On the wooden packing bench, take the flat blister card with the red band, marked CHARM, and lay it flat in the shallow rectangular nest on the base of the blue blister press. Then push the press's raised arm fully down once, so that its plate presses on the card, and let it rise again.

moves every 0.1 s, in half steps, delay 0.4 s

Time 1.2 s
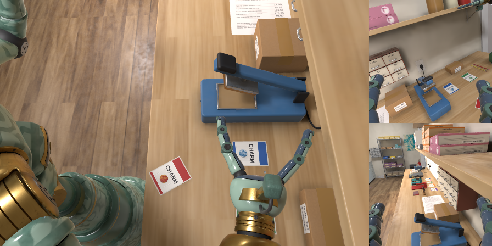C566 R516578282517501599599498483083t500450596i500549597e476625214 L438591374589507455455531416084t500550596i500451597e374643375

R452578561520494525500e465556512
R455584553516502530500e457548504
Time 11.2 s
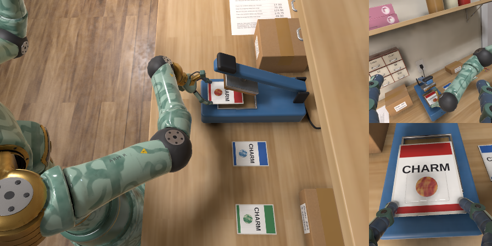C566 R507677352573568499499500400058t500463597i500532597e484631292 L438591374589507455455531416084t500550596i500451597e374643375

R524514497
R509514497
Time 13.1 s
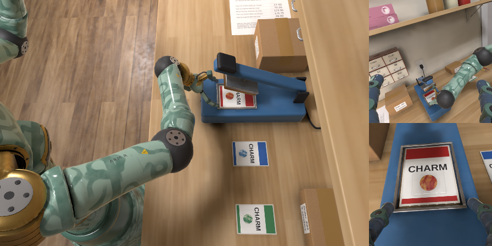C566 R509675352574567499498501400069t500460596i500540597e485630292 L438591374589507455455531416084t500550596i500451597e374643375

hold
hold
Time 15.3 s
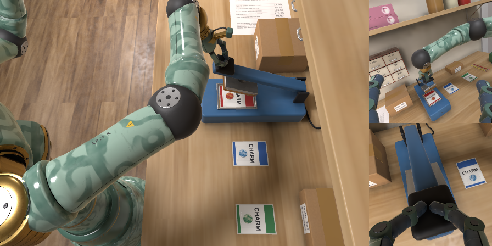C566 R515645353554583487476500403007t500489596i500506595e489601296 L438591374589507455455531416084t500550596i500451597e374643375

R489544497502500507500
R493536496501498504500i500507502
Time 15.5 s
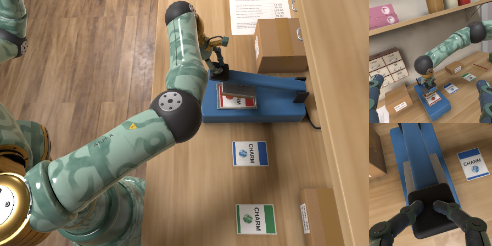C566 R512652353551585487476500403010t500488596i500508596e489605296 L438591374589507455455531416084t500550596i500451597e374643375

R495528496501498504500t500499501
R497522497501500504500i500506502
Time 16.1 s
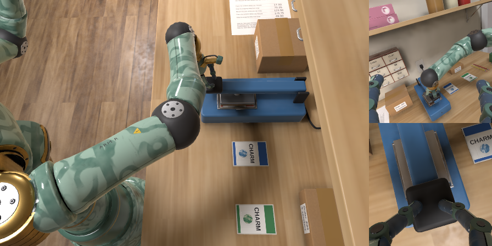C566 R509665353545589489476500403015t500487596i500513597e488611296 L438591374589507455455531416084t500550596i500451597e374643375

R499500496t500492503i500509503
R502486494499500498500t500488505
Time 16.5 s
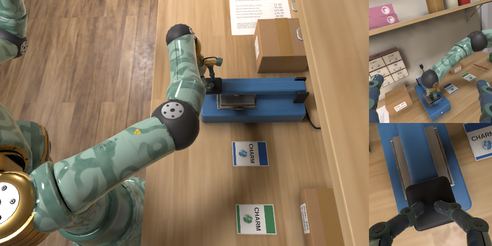C566 R509666353544589489476500403000t500494593i500503592e488612296 L438591374589507455455531416084t500550596i500451597e374643375

R516436496497500491500t500489503i500507502
R522428496497500489500t500491502i500507502
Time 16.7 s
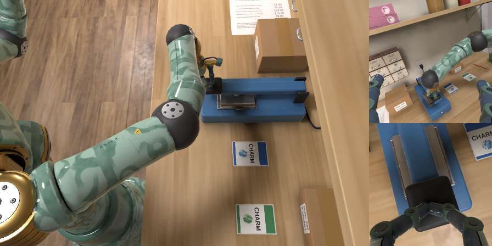C566 R509665353544589489476500403000t500494593i500504594e488611296 L438591374589507455455531416084t500550596i500451597e374643375

R526428495498500487500
R529432494498500487500t500502500i500506502e498462506
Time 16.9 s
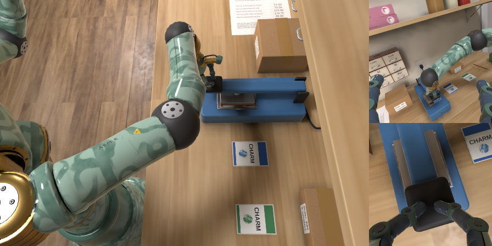C566 R510660353547588488476500403012t500488596i500511596e489608296 L438591374589507455455531416084t500550596i500451597e374643375

R529438494497500491500t500506499i500506502e495464509
R524450497497500495500t500507498
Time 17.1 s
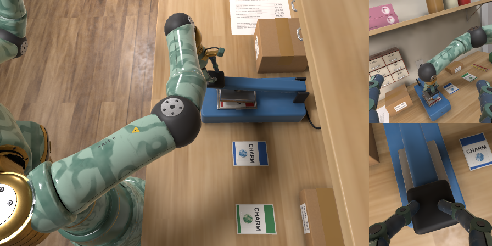C566 R512653353550586487476500403020t500481597i500512596e489604296 L438591374589507455455531416084t500550596i500451597e374643375

R516464496
R507480496i500499499
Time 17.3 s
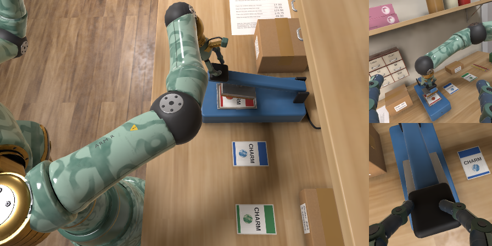C566 R515645353554583487476500403025t500478598i500514596e489600295 L438591374589507455455531416084t500550596i500451597e374643375

Rt500501500i500496499
hold
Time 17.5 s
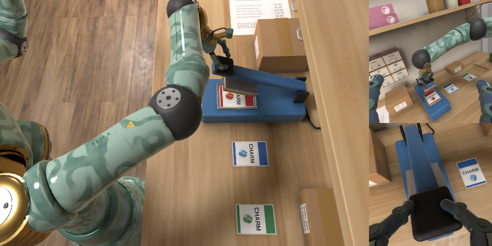C566 R518639353556581486476500403023t500482597i500516597e489597296 L438591374589507455455531416084t500550596i500451597e374642375

hold
R487486496t500487500i500512499
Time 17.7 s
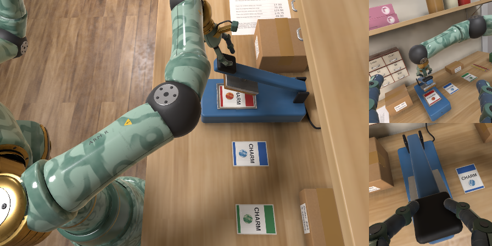C566 R520636353557581485476499403023t500485596i500519598e489596296 L438591374589507455455531416084t500550596i500451597e374643375

R474472496t500475500i500524500
R455464497t500468500i500533500
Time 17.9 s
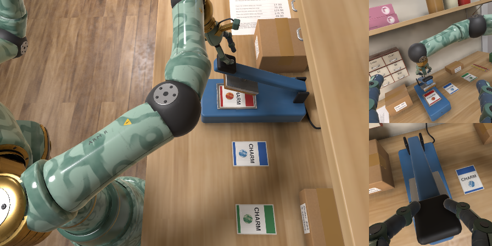C566 R520636353557581485476499403020t500485596i500516597e489596296 L438591374589507455455531416084t500550596i500451597e374643375

R438462498t500478500e492472506
R421468499t500487499e486464511
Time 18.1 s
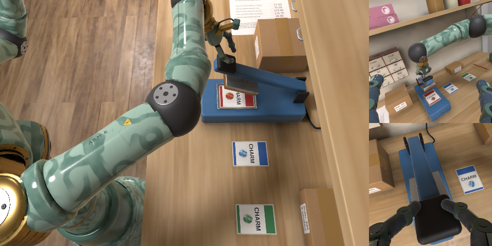C566 R519636353557581485476499403019t500485596i500515597e489596296 L438591374589507455455531416084t500550596i500451597e374643375

R413478499t500495499e481460515
R416484500e476458518
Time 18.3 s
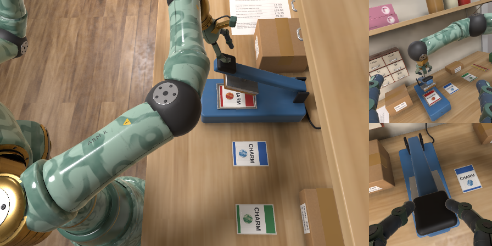C566 R516632353557581485476500403048t500470597i500529598e489594295 L438591374589507455455531416084t500550596i500451597e374643375

R430488498e476466518
R449490497500500500500e484482512
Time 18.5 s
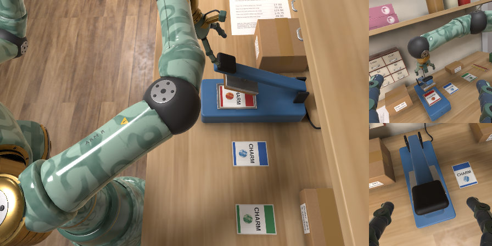C566 R508628353557581486476500403082t500454597i500547598e487589296 L438591374589507455455531416084t500550596i500451597e374643375

R465492498e486486511
R482496497e492492506
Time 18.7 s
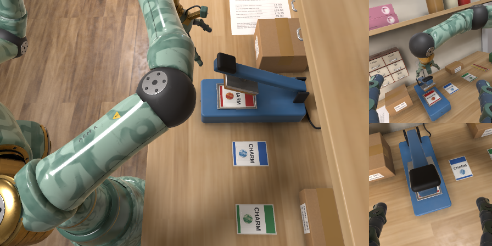C566 R499626353557581486476500403083t500451596i500549597e485584298 L438591374589507455455531416084t500550596i500451597e374643375

Re496500505
hold
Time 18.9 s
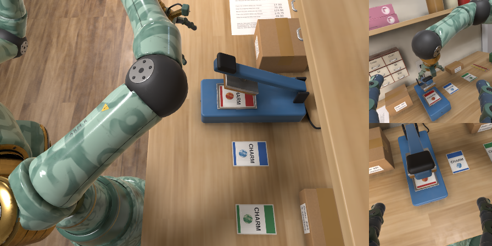C566 R492625353557581485476500403083t500450596i500549597e483582299 L438591374589507455455531416084t500550596i500451597e374643375

hold
hold
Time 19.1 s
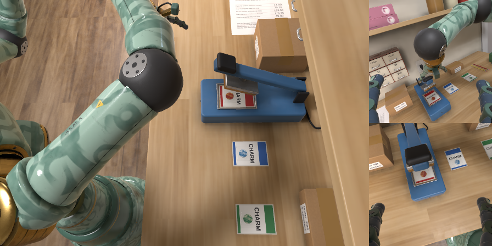C566 R489625353557581486476500403083t500450596i500549597e482581299 L438591374589507455455531416084t500550596i500451597e374643375

hold
hold
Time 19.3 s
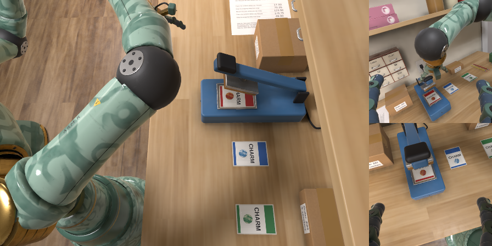C566 R488625353557581485476500403083t500450596i500549597e482581299 L438591374589507455455531416084t500550596i500451597e374643375

hold
hold
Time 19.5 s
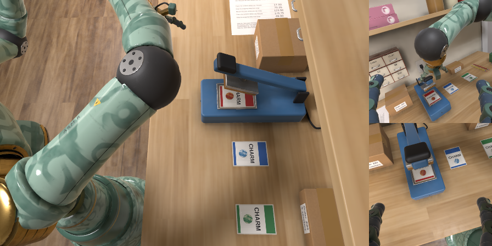C566 R488625353557581485476500403083t500450596i500549597e482581299 L438591374589507455455531416084t500550596i500451597e374643375

hold
hold
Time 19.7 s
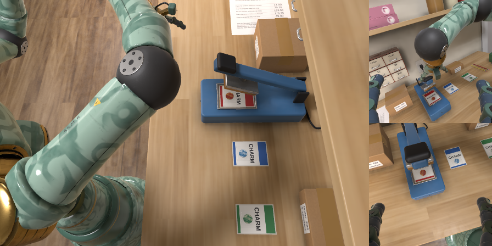C566 R488625353557581485476500403083t500450596i500549597e482581299 L438591374589507455455531416084t500550596i500451597e374643375

hold
hold
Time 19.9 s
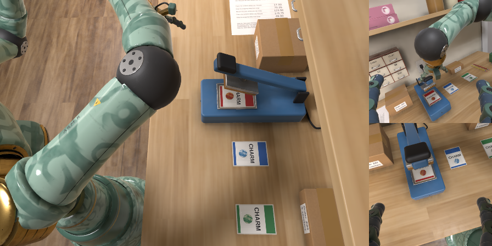C566 R488625353557581485476500403083t500450596i500549597e482581299 L438591374589507455455531416084t500550596i500451597e374643375

done
